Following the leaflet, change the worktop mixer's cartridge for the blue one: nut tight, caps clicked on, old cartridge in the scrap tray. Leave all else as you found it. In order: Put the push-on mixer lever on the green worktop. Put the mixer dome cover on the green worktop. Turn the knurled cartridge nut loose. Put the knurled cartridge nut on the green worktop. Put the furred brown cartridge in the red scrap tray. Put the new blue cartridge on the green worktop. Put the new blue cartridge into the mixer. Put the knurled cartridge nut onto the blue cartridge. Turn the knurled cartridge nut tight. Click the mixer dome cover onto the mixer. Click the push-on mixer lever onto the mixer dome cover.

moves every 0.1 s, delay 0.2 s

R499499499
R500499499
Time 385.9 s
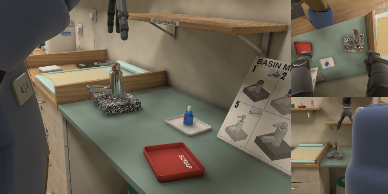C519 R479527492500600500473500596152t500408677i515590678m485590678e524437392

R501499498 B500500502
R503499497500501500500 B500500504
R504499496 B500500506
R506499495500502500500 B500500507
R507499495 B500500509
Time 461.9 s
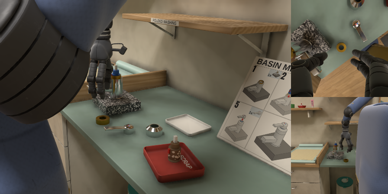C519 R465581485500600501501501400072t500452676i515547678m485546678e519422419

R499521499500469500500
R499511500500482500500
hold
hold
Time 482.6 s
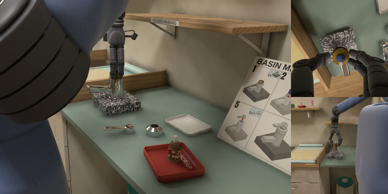C519 R473571524500600500535500406053t500461677i515537678m485537678e513432431

R498499499500446501500
R499498499501447500500
R499498499501464500500
R500498499500485500500
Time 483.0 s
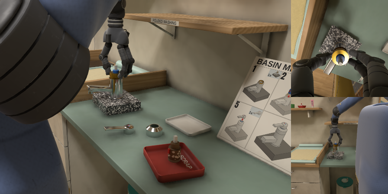C519 R472572524500600500592500461053t500461677i515537678m485537678e502424430

hold
hold
R499499499t500503500i500498500m500497500
Rt500511500i500489500m500489500
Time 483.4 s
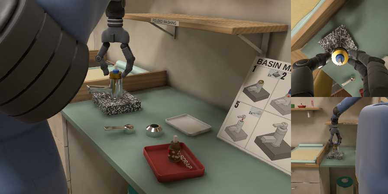C519 R473571524500600500599500483053t500461677i515537678m485537678e500423429

Rt500505499i500496500m500496499
Rt500513496i500490498m500489497
Rt500521492i500485495m500482494
Rt500525491i500482495m500479494
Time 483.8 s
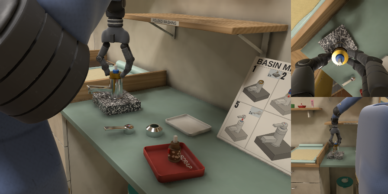C519 R472571524500600500599500483043t500466677i515532678m485533678e500423429

R500498499500502500500t500525491i500482495m500478494
R500498500500518500500
R499498500500539500500
R499498500500552500500
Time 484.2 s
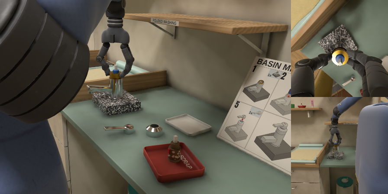C519 R472572524500600500598500479039t500468676i515529677m485531678e502424430

R500499500500555500500e526519506
R499499500500555500500
R499499500500555500500
R499499500500554500500
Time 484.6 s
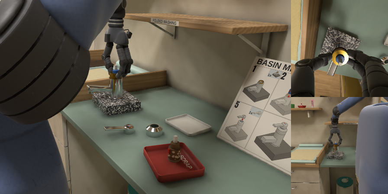C519 R473572524500600500557500418039t500468676i515529677m485532678e513432431

R499499500500553500500e519521507
R498499501500552499500
R498499501500552499500
R498499501500552500500e518523506
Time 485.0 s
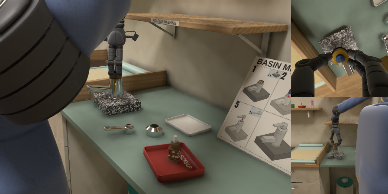C519 R473572524500600500481500402039t500469676i515530677m485532678e523440433

R498499501500552500500
R498499501500552500500
R498500502500552499500e513521506
R498500502500552499500
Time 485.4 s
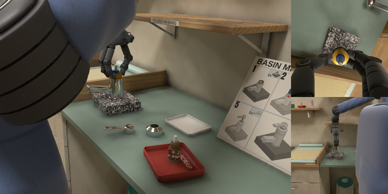C519 R473572523499600500418499443039t500469676i515530678m485532678e531449434

R498499502500551499500e509519506
R499500502500550500500
R499500502500550499500
R499500503500550499500e506518506
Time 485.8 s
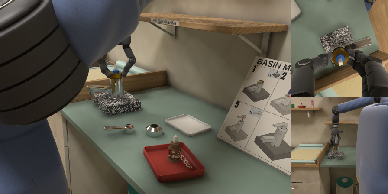C519 R473571523499600500401499515039t500469676i515530678m485532678e536458436

R499500503500550499500
R500500503500550499500
R500500502500550499500e504516505
R500500502500550499500
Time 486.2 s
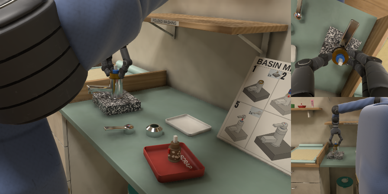C519 R473572523499600501437499577039t500469676i515530678m485531678e539465438

R500500502499549500500
R501500502499546500500e503514504
R501500501500540499500e498502502
R501500501500524499500
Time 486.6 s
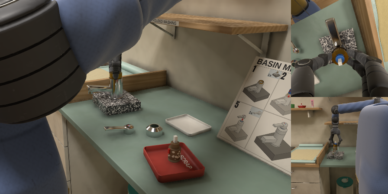C519 R472572523499600500504500600039t500468676i515529677m485531678e541471439

hold
hold
R502500500500500500500t500524492i500485495m500481494
Rt500512497i500493498m500491498
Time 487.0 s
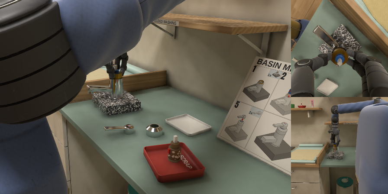C519 R472572523500600500533500594039t500467676i515529677m485530678e541471439

Rt500499500i500500501m500500501
R501500500t500499500i500502500m500502500
Rt500498500i500503500m500503500
Rt500498500i500504500m500504500
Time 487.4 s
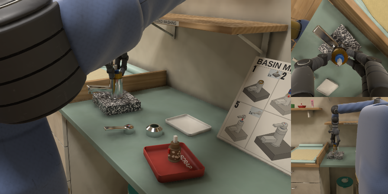C519 R472571524499600500533500594042t500465676i515529678m485531678e541471439

Rt500498500i500504500m500504500
Rt500498500
hold
Rt500499500i500503500m500502500
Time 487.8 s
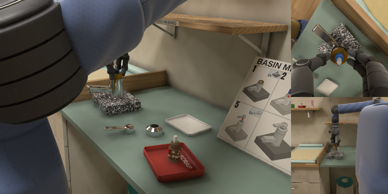C519 R473572523500600500533500594050t500462676i515534678m485535678e541471439

hold
R499499499500487500500e497495500
R500499499500467500500
R500498500500455500500
R500499500500451500500e494485497
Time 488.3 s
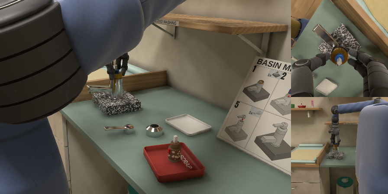C519 R473572523500600500519500598053t500461676i515537678m485537678e540468439

R499499500501450500500
R499498500501450500500
R499498499500450500500e493484496
R500499500500451500500
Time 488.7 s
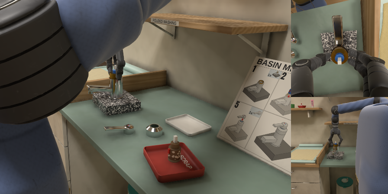C519 R473572524500600500449500586053t500461676i515537678m485537678e537462437

R499499500500451500500e491483496
R499499501500450500500
R499498501501450500500
R499498501501450501500e489482496
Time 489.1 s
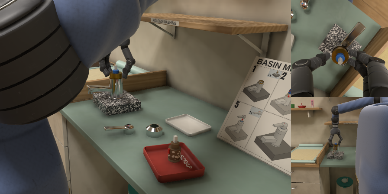C519 R473572524500600500404500529053t500461676i515537678m485537678e533454436

R500499500500449500500
R499498500500448500500
R498499500501448500500e486483496
R498499500501448501500
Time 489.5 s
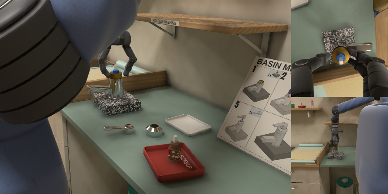C519 R473572524500600500411500455053t500461676i515537678m485537678e527445434

R498498499500448500500
R499498499500448500500e480481496
R498498500501447500500
R498498500501446501500
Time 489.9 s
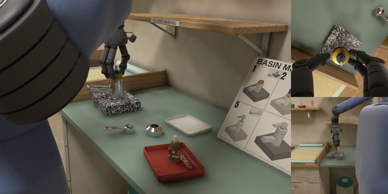C519 R473572524500600500468500405053t500461676i515537678m485537678e519437433

R498499499500445501500e478483496
R499499499500445500500
R498498499501445500500
R498498499501448501500
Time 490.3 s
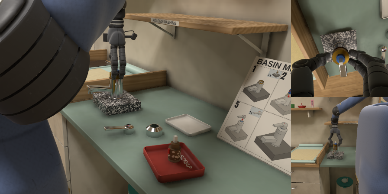C519 R473572524500600500546500411053t500461676i515537678m485537678e508428431

R500498499501453501500
R500499498500456500500e491496499
R499499498500458500500e499500501
R499499499500458500500e502502501
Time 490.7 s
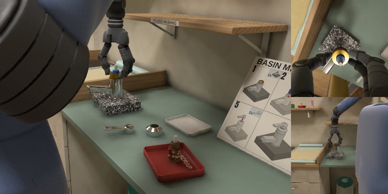C519 R473572524500600500594500467053t500461676i515537678m485537678e501424429

R500499499501462500500
R499499499500477500500
hold
hold
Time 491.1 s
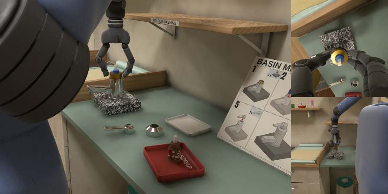C519 R473572524500600500597500523053t500461676i515537678m485537678e499423429

hold
Rt500504500i500496500m500495500
Rt500511500i500489500m500489500
Rt500506499i500495499m500495499
